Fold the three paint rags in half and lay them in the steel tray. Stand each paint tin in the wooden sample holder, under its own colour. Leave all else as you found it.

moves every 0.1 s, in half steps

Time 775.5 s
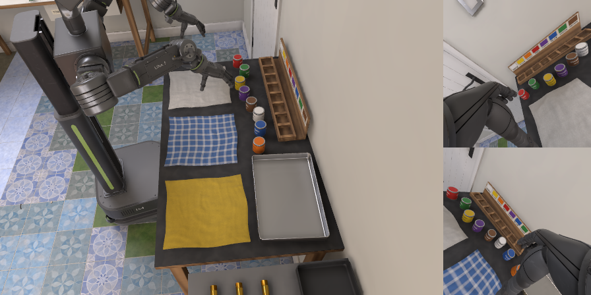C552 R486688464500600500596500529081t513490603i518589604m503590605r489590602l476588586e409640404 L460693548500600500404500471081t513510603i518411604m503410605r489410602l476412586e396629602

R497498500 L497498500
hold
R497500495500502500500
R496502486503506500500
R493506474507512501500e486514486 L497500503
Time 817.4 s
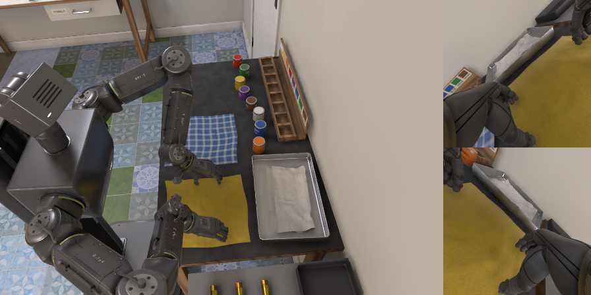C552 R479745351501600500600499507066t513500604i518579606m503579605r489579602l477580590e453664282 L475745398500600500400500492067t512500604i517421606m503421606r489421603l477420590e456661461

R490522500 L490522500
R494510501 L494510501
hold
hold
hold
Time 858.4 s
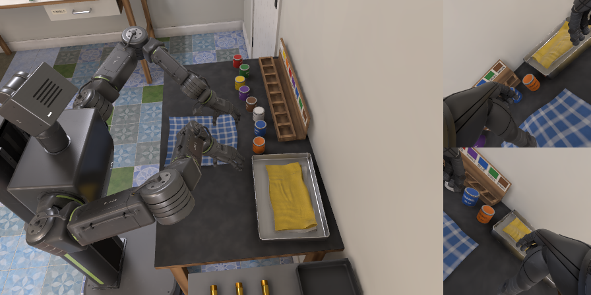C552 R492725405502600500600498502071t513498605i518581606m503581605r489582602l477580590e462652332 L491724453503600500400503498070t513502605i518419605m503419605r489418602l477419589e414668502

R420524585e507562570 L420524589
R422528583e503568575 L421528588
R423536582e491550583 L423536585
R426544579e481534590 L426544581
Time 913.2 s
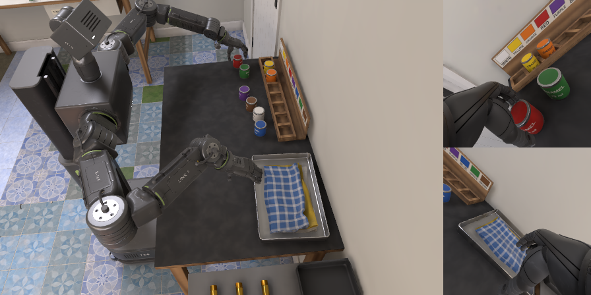C552 R507713383506600500600494508072t513497604i517582605m503582605r489582602l477582589e429666325 L508740571509600501402509484065t512499605i518422606m504423606r489422603l478424591e409677574

hold
hold
hold
hold
Lt500495500i500505500m500505500r500504500l499506501
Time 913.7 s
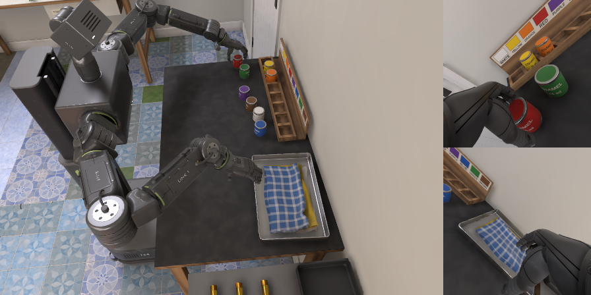C552 R507713383506600500600494508072t513497604i517582605m503582605r489582602l477582589e429666325 L508741571509600501402509484064t512499605i518422606m504423606r489422603l478424591e410678574

Lt500489500i500510500m500511500r500510500l499511501
Lt500489500i500511500m500512500r500511500l499510500
Lt500489500i500511500m500510500r500511500
Lt500497500i500505500r500505500l500499499
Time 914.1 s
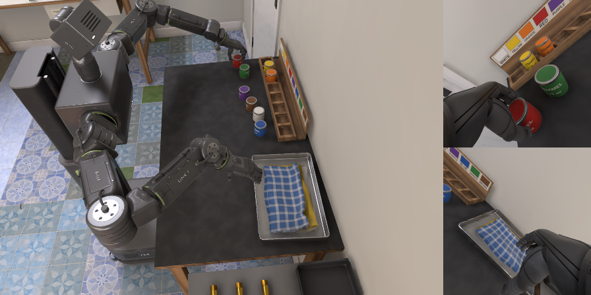C552 R507713383506600500600494508072t513497604i517582605m503582605r489582602l477582589e429666325 L508741571509600501402509484042t512488605i518433606m504435606r489435603l477436592e410678574

Lt500502500i500501500m500501500r500505499l500501500
Lt501485498i499508499m500504499r500504499l500503500
Lt503467491i499516497m500508498
Lt505457483i499523494m500512496r500502500
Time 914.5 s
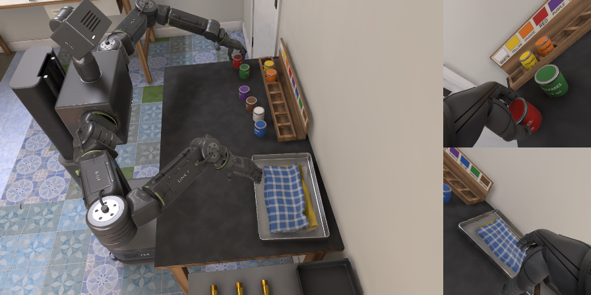C552 R507713383506600500600494508072t513497604i517582605m503582605r489582602l477582589e429666325 L508741571508600501402509484039t512486605i518434606m503436606r489439602l477438592e410678574

Lt504463486i499522494m500511496
Lt503467489i499522495m501514496r500504500l500503500
L498498499t502473492i500520496m501511497
Lt501480495i500516497m501509498
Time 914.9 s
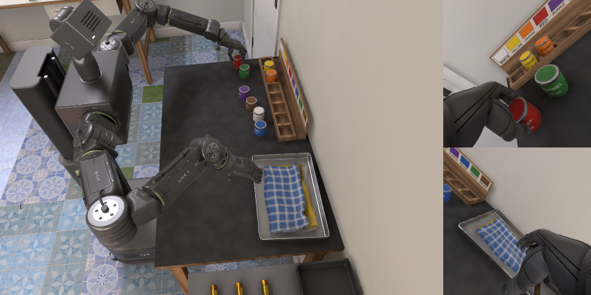C552 R507713383506600500600494508072t513497604i517582605m503582605r489582602l477582589e429666325 L508741571509600501402509484038t513485604i518433606m503436605r489443602l477440592e410678574

Lt500489498i500511499m500507499
Lt500494499i499508499m500505499
Lt500495499i499507499
Lt500495499i499506499
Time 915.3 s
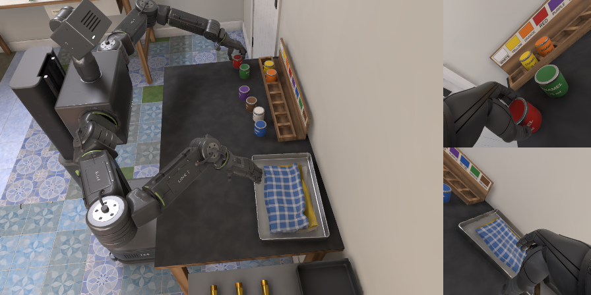C552 R507713383506600500600494508072t513497604i517582605m503582605r489582602l477582589e429666325 L508741571509600501402509484040t512487604i518434605m503437605r490443602l477441592e410678574

L498488499t500490499i500507499
L498474499t501484498i500509499m500505499
L500452497t501480497i500511499m500506499
L502434494
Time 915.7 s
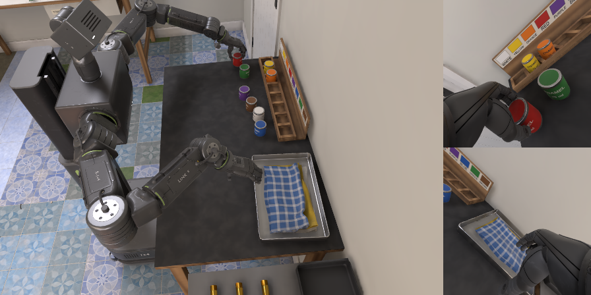C552 R507713383506600500600494508072t513497604i517582605m503582605r489582602l477582589e429666325 L508737571509600501402509484039t512487605i518434606m503437606r490443602l477441592e409677574

L511420483i499512498
L518418471500502500500m501507498e515476494
L535430451500504500500e536470488
L547448435500508500500t502483497i499511498e551472482
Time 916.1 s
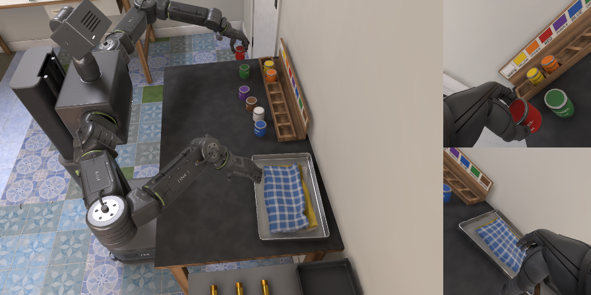C552 R507713383506600500600494508072t513497604i517582605m503582605r489582602l477582589e429666325 L512726566509600501401509486039t512487605i518434606m503437605r490443602l477441592e410674574

L556464425500510500500t501484497i499510498m500506498
L560474420500512500500t501485498m500505499
L560482417501512498500i500509499
L561486416500512497500t501485497i500510499
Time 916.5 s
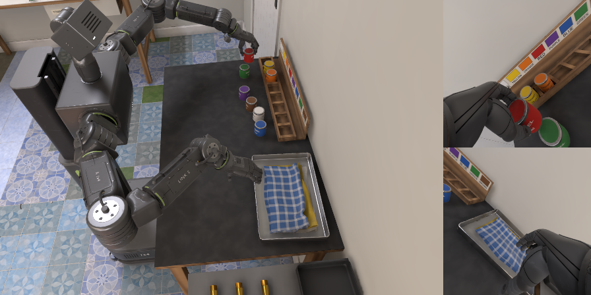C552 R507713383506600500600494508072t513497604i517582605m503582605r489582602l477582589e429666325 L522722554508600501401509492039t512487605i518434605m503437605r490443602l477441592e421671570

L561490416500512497500t501484497
L561494416498512499500
L561500416500512500500
L562502414500512500500
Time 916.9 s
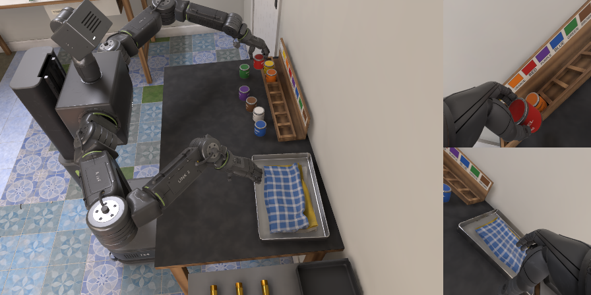C552 R507713383506600500600494508072t513497604i517582605m503582605r489582602l477582589e429666325 L533721540509600500400509499039t512487605i518434606m503437606r490443602l477441592e432670563

L561506416500512500500e572500443
L560508417498512499500e569502440
L556518425500510497500e565506439
L549530434501508498500t501486498
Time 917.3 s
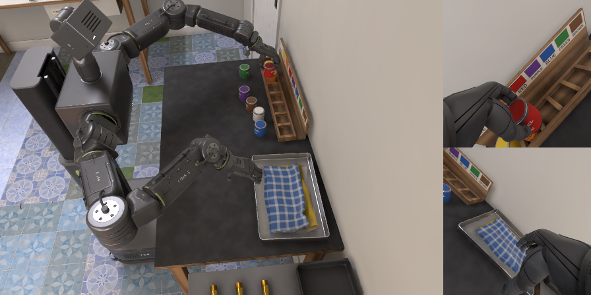C552 R507714383506600500600494508072t513497604i517582605m503582605r489582602l477582589e429666325 L543723527509600499400509505039t512487605i518434606m503437606r490443602l477441592e444670554

L534542453501504498500
L520550470
L510546485
L504536493
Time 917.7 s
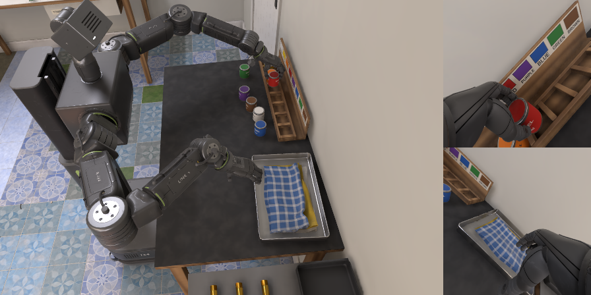C552 R507714383506600500600494508072t513497604i517582605m503582605r489582602l477582589e429666325 L547731522509600500401509506039t512487605i518434606m503437606r490443602l477441592e449673548

L501520496
hold
hold
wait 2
L499502502
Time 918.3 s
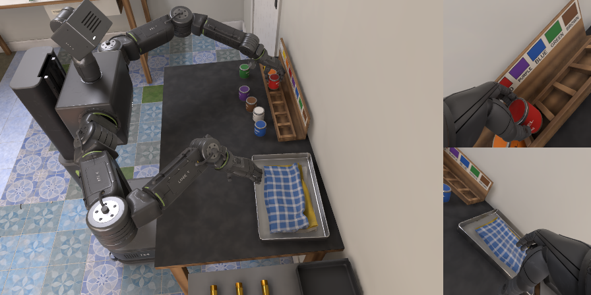C552 R507714383506600500600494508072t513497604i517582605m503582605r489582602l477582589e429666325 L547733521509600500401509506039t512487605i518434606m503437606r490443602l477441592e450675547

L500506503
L500510503
L500512503
L499514502
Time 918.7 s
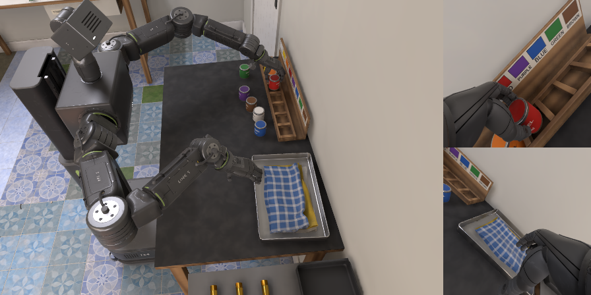C552 R507714383506600500600494508072t513497604i517582605m503582605r489582602l477582589e429666325 L547735522509600500401509506039t512487605i518434606m503437606r490443602l477441592e450676547

L497514500
L497512500
L497512500
L497510500
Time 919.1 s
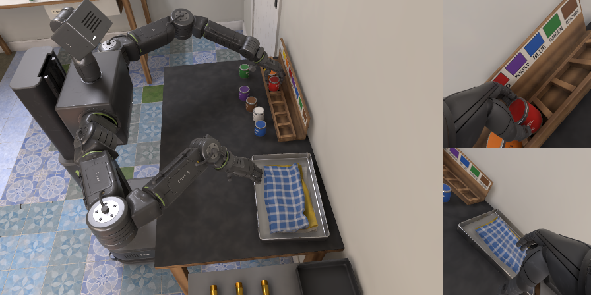C552 R507714383506600500600494508072t513497604i517582605m503582605r489582602l477582589e429666325 L547737522509600500401509506039t512487605i518434606m503437606r490443602l477441592e451677547

L497510500
L497508500
L497508500
L497506500
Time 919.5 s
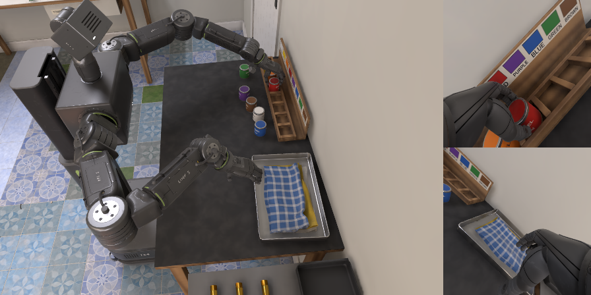C552 R507714383506600500600494508072t513497604i517582605m503582605r489582602l477582589e429666325 L547739522509600500401509506039t512487605i518434606m503437606r490443602l477441592e451678546

L497504500
hold
hold
L497502500t500493499i499505499m501503499
Lt500501500i500501500m500501500
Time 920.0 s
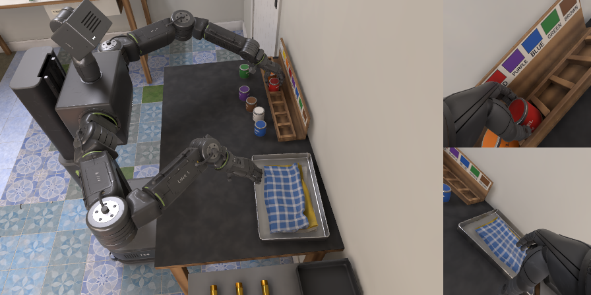C552 R507714383506600500600494508072t513497604i517582605m503582605r489582602l477582589e429666325 L547740522509600500401509506040t512487605i518434606m503437606r490443602l477441592e451678546

Li500499500m500499500r500499500l500499500
Lt500502500i500498500m500498500r500498500l500498500
Lt500502500i500498500m500497500r500497500l500497500
Lt500503500i500497500m500497500r500496500l500496500
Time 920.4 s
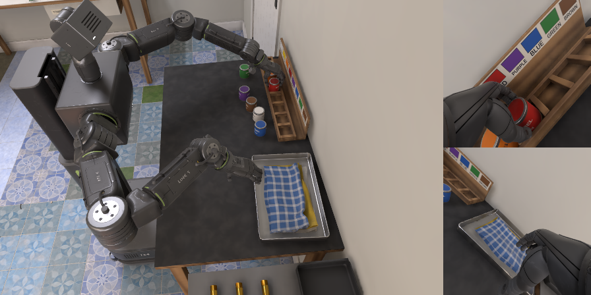C552 R507714383506600500600494508072t513497604i517582605m503582605r489582602l477582589e429666325 L547740522509600500401509506045t512490605i518432606m503434606r489441602l477439592e451679546

Lt500507500i500493500m500491500r500487500l500487500
Lt500509500i500490500m500488500r500482500l500483498
Li500493500
Lt501504500r500492500
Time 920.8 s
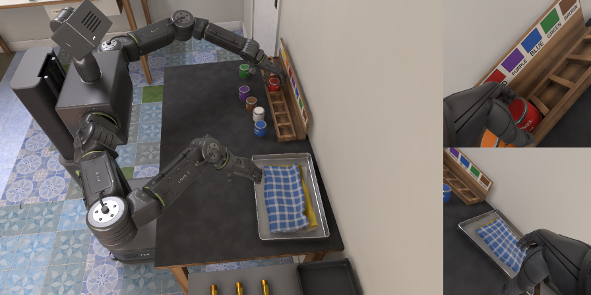C552 R507714383506600500600494508072t513497604i517582605m503582605r489582602l477582589e429666325 L547740522509600500401509506062t512498605i518423606m503423606r489425602l477423591e451679546

hold
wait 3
L497488500
L496474499
L494454498
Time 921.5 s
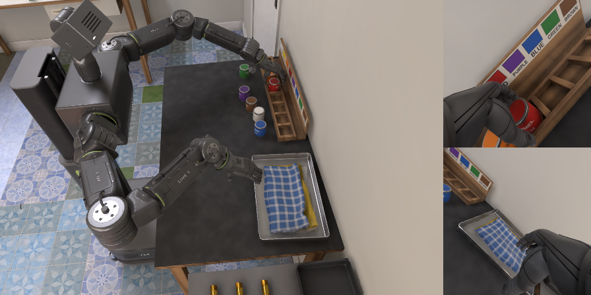C552 R507714383506600500600494508072t513497604i517582605m503582605r489582602l477582589e429666325 L547739522509600500401509506065t513499605i518422606m503422606r489422602l477421590e451678547

L488442498e494468508
L469438493
L446442487
L423454481500498500500
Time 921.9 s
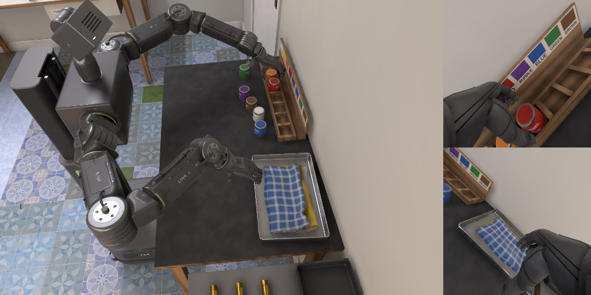C552 R507714383506600500600494508072t513497604i517582605m503582605r489582602l477582589e429666325 L544729521509600500401509506065t513499605i518422606m503422606r489422602l477421590e448672550

L411468479
L405484477499496502500
L404496476e450488542
L404512476
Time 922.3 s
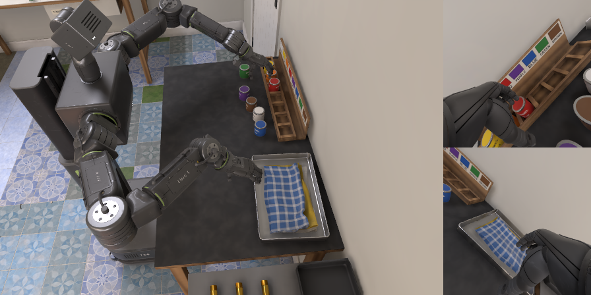C552 R507713383506600500600494508072t513497604i517582605m503582605r489582602l477582589e429666325 L530726517509600500401509504065t513499605i518422606m503422606r489422602l477421590e439669558

L407526475499498502500
L418544480
L436556484
L458562489
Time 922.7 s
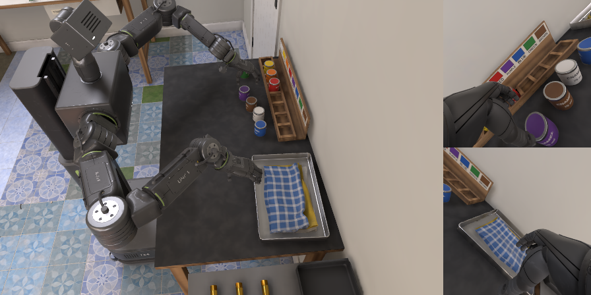C552 R507713383506600500600494508072t513497604i517582605m503582605r489582602l477582589e429666325 L516731514509600500400509503065t513499605i518422606m503422606r489422602l477421590e433671563

L475560493
L487550497
L493538499
hold
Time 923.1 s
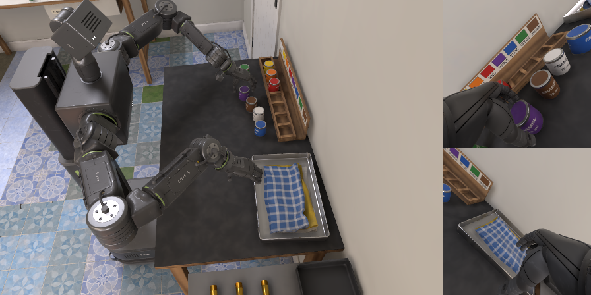C552 R507714383506600500600494508072t513497604i517582605m503582605r489582602l477582589e429666325 L513740513509600499400509503065t513499605i518422606m503422606r489422602l477421590e433675563

hold
hold
hold
hold
Lt500495500i500504500m500505500r500506500l500510502
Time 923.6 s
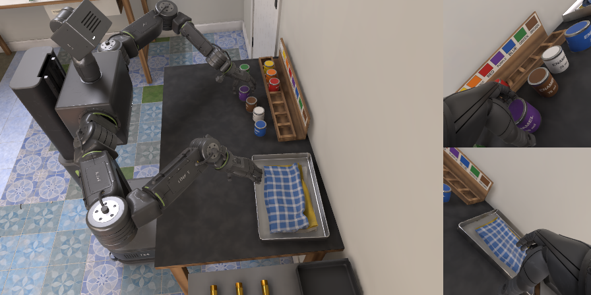C552 R507713383506600500600494508072t513497604i517582605m503582605r489582602l477582589e429666325 L513741513509600499400509503065t513499605i518422606m503422606r489422602l477421590e433676563

Lt500489500i500510500m500511500r500511500
Lt500489500i500510500m500511500r500512500l500509501
Lt500489500i500510500m500511500r500507500l500505500
Lt500497500i500504500m500506500r500505500l500505500
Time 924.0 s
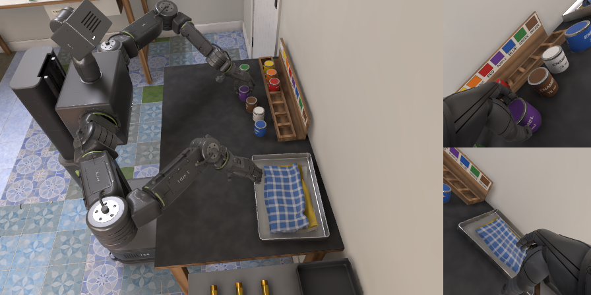C552 R507714383506600500600494508072t513497604i517582605m503582605r489582602l477582589e429666325 L513741513509600499400509503042t513488605i518433606m503434606r489434602l477433592e433676563

Lt500502500i500500499m500501500r500504500
Lt501485498i499508499m500503499r500504500l500503500
Lt502467491i499516497m501507497
Lt504457483i499523495m501512496
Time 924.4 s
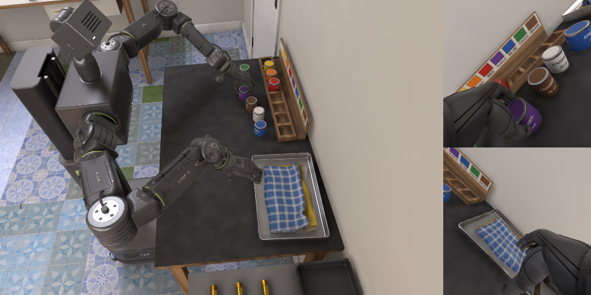C552 R507714383506600500600494508072t513497604i517582605m503582605r489582602l477582589e429666325 L513741513509600499400509503039t513486605i518433605m503435606r489438602l477436592e433676563

Lt504462485
Lt504465487i499524494m500515496r500503500l500504500
Lt502473491i499520496m500513497
Lt501482496i499515498m501509499r500503500
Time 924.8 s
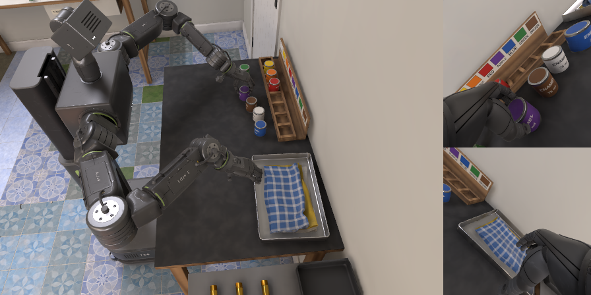C552 R507713383506600500600494508072t513497604i517582605m503582605r489582602l477582589e429666325 L513741513509600499400509503038t513484604i518433605m502435605r489441602l477439592e433676563

Lt501489498i500511499m501507499
Lt500492499i500509499m501506499
Lt500494499i500507499m501505499
Lt500494499i500506499m500504499
